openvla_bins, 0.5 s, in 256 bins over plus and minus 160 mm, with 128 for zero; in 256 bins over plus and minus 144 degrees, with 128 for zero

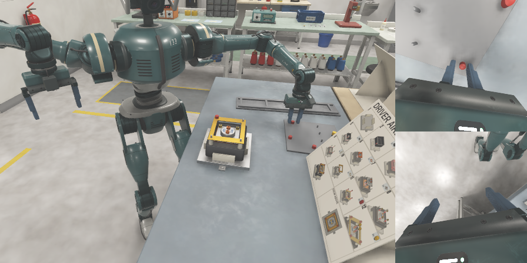R -426 -69 761, -1 83 56, 79 -34 52, 110. L 433 -50 1123, 0 83 55, -100 -4 6, 27. Base. Camera 604, 1 -83 -56

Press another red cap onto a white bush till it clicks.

128 128 128 128 128 128 255 126 128 127 128 128 128 0 128 128 128
